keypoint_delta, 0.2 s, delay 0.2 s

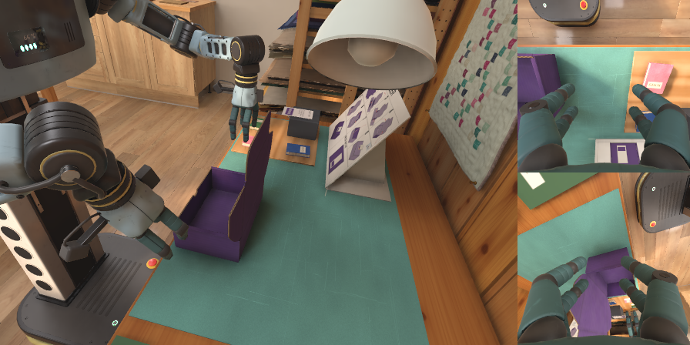R -134 367 317, 21 93 31, -83 0 55, 45, tips 18 -31 131, 19 31 131, -19 31 131, -19 -31 131. L -15 403 763, 0 100 0, 24 0 97, 77, tips 18 46 131, 19 -47 131, -19 -47 131, -19 46 131. Base. Camera 1246, 4 59 81, 100 -7 0

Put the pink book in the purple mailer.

R498499500504500498496500503t500500500i500500500m500500500r500499500 L498499500502500505499500496t500499500i500500500m500500500r500500500 B519500500
